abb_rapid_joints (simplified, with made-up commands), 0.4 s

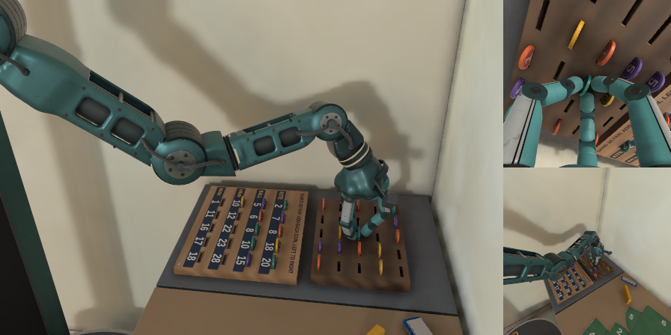R joints -32 41 63 -15 -66 -157, 582 287 42, 0 0 -100, -98 -18 0, 14, tips 0 -15 152, 13 8 152, -13 8 153. Torso joints 523. Base. Camera 679 -511 628, -32 81 -49, 94 35 -4
MoveAbsJ [-32.4,40.7,62.7,-15.0,-66.3,-156.8], v10, fine, tool0;
g_MoveTo 13.6;
Set_thumb [0.0,-15.2,152.2];
Set_index [13.0,7.5,152.3];
Set_middle [-13.0,7.5,152.6];
Set_torso [523.0];
Set_base [0.0,0.0,0.0];

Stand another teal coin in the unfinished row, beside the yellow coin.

MoveAbsJ [-32.4,40.7,63.5,-15.0,-67.0,-157.0], v10, fine, tool0;
g_MoveTo 2.3;
Set_thumb [0.0,-14.1,152.4];
Set_index [7.0,3.3,152.5];
Set_middle [-6.5,3.6,152.8];
Set_base [-0.1,0.0,0.0];
